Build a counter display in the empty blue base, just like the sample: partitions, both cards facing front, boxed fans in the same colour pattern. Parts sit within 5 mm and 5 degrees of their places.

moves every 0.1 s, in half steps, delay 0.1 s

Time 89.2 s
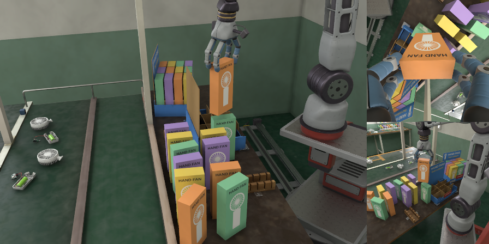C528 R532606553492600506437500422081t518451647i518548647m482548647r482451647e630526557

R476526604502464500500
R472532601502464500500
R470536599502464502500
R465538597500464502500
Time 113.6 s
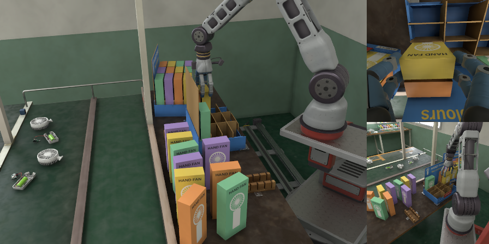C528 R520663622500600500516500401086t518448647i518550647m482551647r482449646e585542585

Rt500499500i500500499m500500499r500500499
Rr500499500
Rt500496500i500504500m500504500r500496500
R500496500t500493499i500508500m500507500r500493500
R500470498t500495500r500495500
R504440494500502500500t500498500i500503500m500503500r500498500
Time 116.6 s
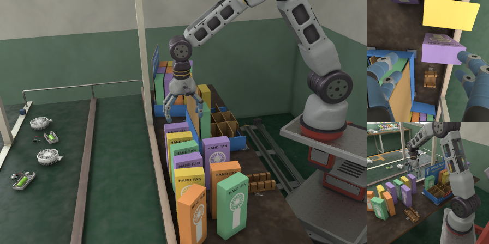C528 R494655541501600500402501480098t518443646i518557646m482557646r482443646e575544551

R473518486500512500500
R492508497
R500500500
R500500500
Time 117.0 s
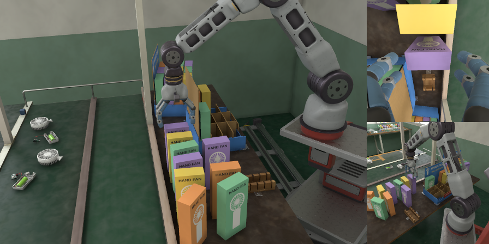C528 R490658539501600500401501485098t518443646i518557646m482557646r482443646e572547550

hold
hold
R500528500t500503500i500496500m500496500r500504500
R500552500t500505500i500495500m500495500r500506500
R500552500i500495500m500495500
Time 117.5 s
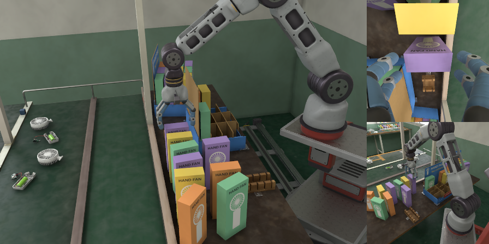C528 R490663539501600500401501485093t518446646i518554646m482554646r482446646e569548549

R500528500t500503500i500495500m500495500r500506500
R500512500i500495500m500494500r500506500
Rt500502500i500494500m500494500r500501500
Rt500503500i500499500m500499500
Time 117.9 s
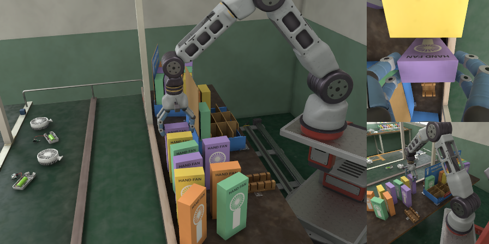C528 R490667539501600500401501485086t518449646i518551646m482550646r482448646e568549549

Rt500504500
Ri500492500m500491500r500510500
Rt500509501i500481500m500482500r500518500
Rt500514500i500474499m500475499r500524499
Ri500476498
Rt500514499i500478498m500478498r500524498
R502496500
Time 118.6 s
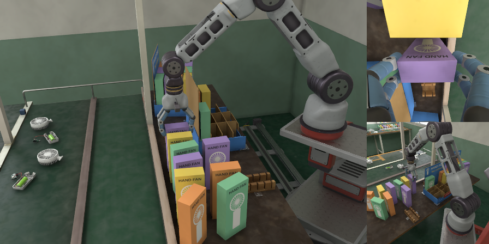C528 R490667539500600500401500485081t518451647i518548647m482547647r482451646e568549549

R506474502500498500500
R512446503500492500500
R531428508500482500500
R549428510500470500500
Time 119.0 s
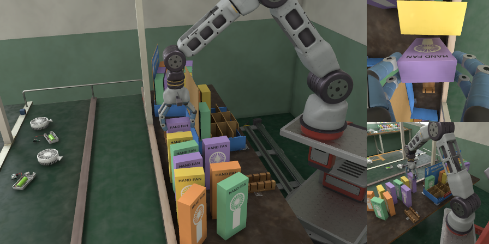C528 R493658540500600500402500479081t518451647i518548647m482547647r482451646e574545550

R559440511500464500500
R559458511500462500500
R561470513500462500500
R561474513500464500500
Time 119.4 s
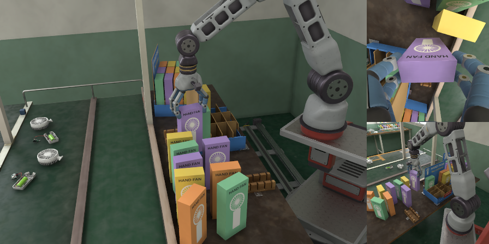C528 R506648542500600500412500453081t518451647i518548647m482547647r482451646e588537552

R561478513500464498500
R561480511500462498500
R559480513500462500500
R557478514500462500500
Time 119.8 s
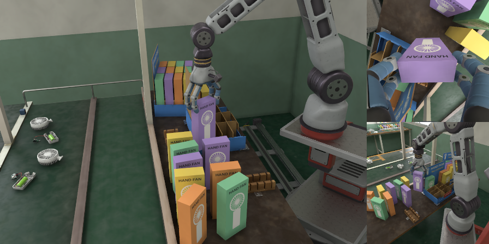C528 R518643545500600499427499431081t518451647i518548647m482547647r482451646e601532554

R554478518500462498500
R548478520500464498500
R540480525502464500500
R534480529502462500500
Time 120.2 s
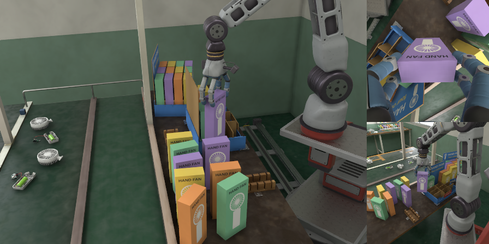C528 R528639549500600500448500414081t518451647i518548647m482547647r482451646e611529556

R529480534500462500500
R521478538500464500500
R513478541500464498500
R504478548500462498500
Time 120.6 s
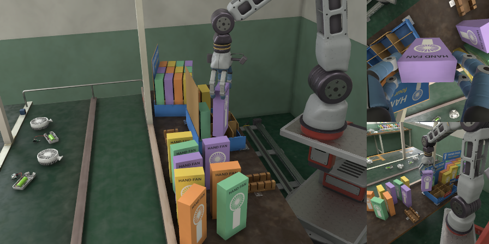C528 R533634557500600499473499404081t518451647i518548647m482547647r482451646e618528557

R494480553500462500500
R488482557502464500500
R485486559502464500500
R484494557500464500500
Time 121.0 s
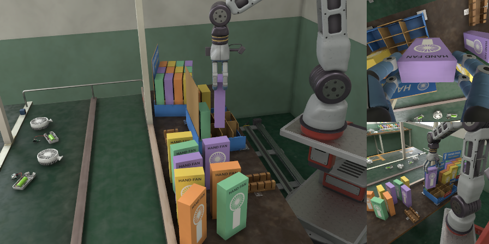C528 R531631569500600500500500400081t518451647i518548647m482547647r482451646e617528559

R488508547500470500500
R493522533502478500500
R495520518
hold
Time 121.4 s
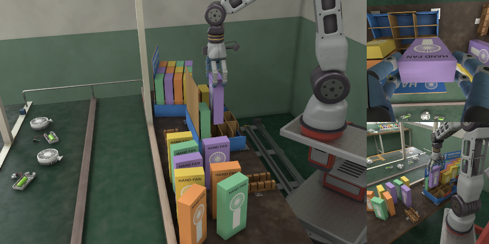C528 R529634577501600500517500401081t518451647i518548647m482547647r482451646e613528561

R500500500500500500500
hold
hold
R494522496
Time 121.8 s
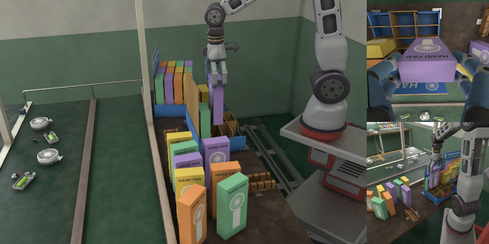C528 R529634577501600500517500401081t518451647i518548647m482547647r482451646e613529561

R487544493
R490552495
R496540498
R500532502
